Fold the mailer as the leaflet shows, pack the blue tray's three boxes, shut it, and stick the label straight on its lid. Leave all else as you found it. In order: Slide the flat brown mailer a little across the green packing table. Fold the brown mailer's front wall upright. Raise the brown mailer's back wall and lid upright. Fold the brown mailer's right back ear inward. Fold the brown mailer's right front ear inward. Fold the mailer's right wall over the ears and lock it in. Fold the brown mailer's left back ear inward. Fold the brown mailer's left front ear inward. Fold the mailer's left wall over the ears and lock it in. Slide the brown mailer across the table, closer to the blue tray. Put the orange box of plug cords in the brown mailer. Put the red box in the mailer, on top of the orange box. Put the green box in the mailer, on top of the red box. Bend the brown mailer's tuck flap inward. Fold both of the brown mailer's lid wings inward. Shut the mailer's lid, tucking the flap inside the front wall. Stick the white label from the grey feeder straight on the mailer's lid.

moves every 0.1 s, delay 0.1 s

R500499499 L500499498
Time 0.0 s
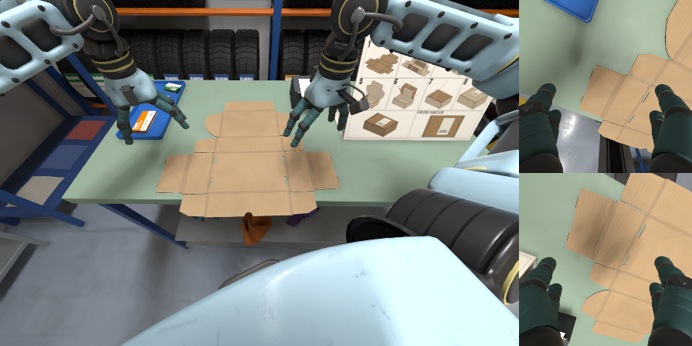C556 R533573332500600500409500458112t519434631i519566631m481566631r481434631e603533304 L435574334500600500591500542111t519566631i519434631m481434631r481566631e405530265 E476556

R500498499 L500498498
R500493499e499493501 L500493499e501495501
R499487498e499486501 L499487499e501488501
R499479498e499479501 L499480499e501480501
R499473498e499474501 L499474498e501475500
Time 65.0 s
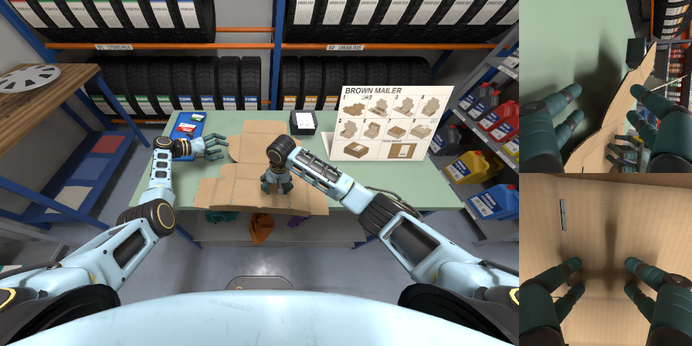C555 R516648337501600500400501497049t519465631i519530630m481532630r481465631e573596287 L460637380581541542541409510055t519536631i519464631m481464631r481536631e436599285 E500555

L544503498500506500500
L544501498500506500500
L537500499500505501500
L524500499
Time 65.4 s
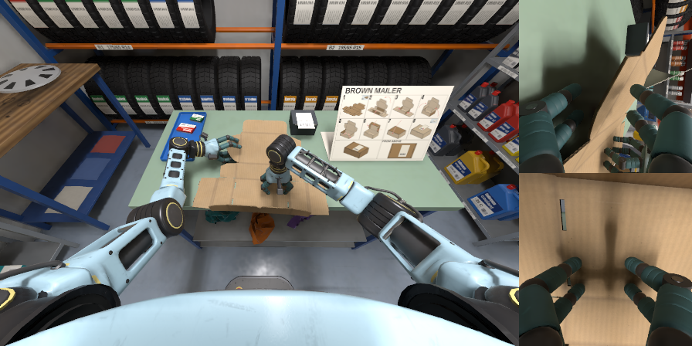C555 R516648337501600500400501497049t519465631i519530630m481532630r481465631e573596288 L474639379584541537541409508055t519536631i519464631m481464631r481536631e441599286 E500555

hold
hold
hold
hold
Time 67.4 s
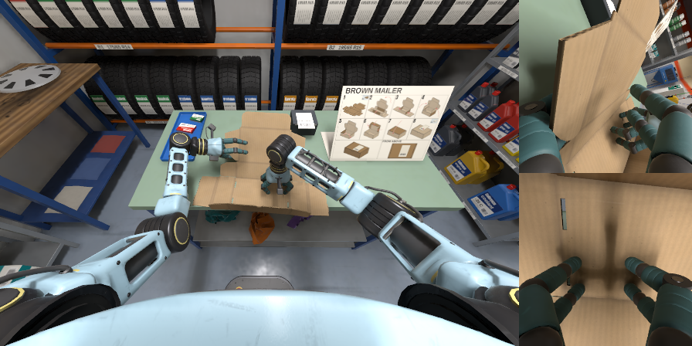C555 R516648337501600500400501498049t519465631i519530630m481532630r481465631e573596287 L481628369589538526545420461056t519536631i519463631m481463631r481536631e445605278 E500555

L501490465529517503500
L499501471529517501500m500502500
L498513479529517499500
L497523486529517497500i500501499m500503499
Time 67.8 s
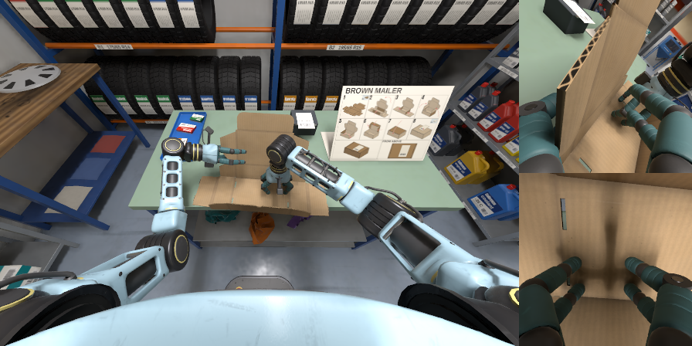C555 R516648337501600500400501498049t519465631i519530630m481531630r481465631e573596287 L481623357592533522538441429056t519536631i519463631m481462631r481536631e444610270 E500555

L496530490528516496500m500503499
L495533493528516496500m500501500
L495534494527516496500
L494532495526515496500
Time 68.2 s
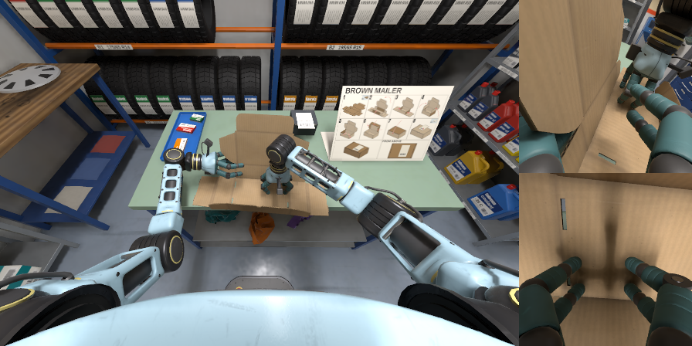C555 R516648337501600500400501498049t519465631i519530630m481532630r481465631e573596287 L480630352596525513521468408055t519536631i519464631m481464631r481536631e440610271 E500555

L496530494523513496500
L498522496516509497500i500501501
L499511498
Li500503501
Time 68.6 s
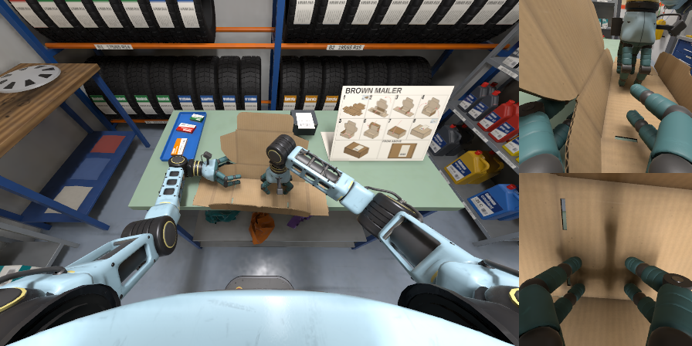C555 R516648337501600500400501498049t519465631i519530630m481532630r481465631e573596287 L478641350598517503503497400057t519536631i519462631m481464631r481536631e436605278 E500555

hold
Li500505500
hold
Lt500495500i500500499m500505500r500495500
hold
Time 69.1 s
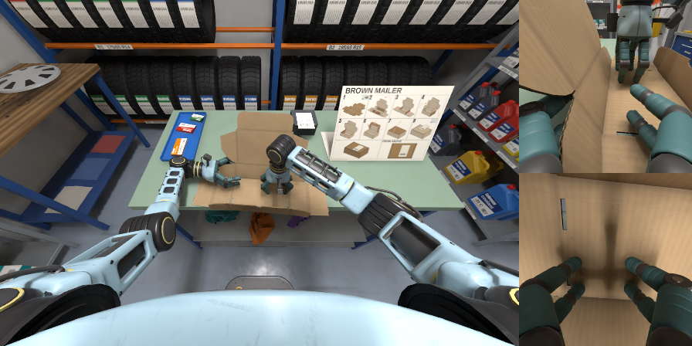C555 R516648337501600500400501498049t519465631i519530630m481532630r481465631e573596287 L478642350598517501502500400058t519536631i519462631m481464631r481536631e436604280 E500555

Lt500495500m500505500r500495500
Lt500495500i500501500m500499500r500495500
Lt500495500i500501500r500495500
Lt500495500m500497500r500495500
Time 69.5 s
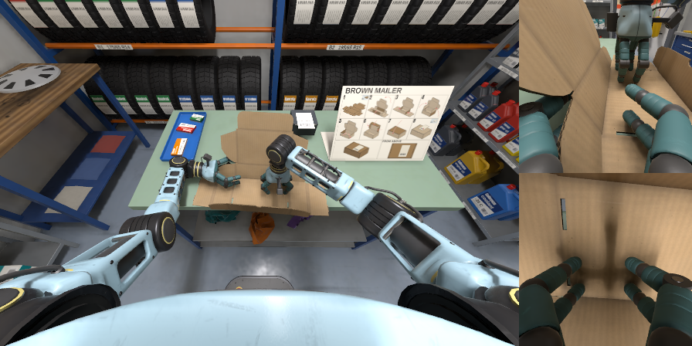C555 R516648337501600500400501498049t519465631i519530630m481532630r481465631e573596287 L478642350598518501501500400053t519530631i519460631m481468631r481530631e436604280 E500555

Lt500495500i500501500r500495500
Lt500495500r500495500
Lt500495500r500495500
Lt500495500i500501500r500495500
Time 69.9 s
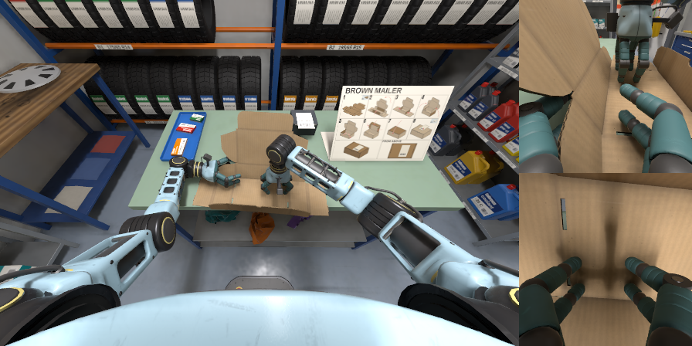C555 R516648337501600500400501498049t519465631i519530630m481532630r481465631e573596287 L478642350598518501501500400048t519523631i519459631m481466631r481524631e436604280 E500555

Lt500495500r500495500
Lt500495500r500495500
Lt500495500r500495500
Lt500495500i500501500r500495500
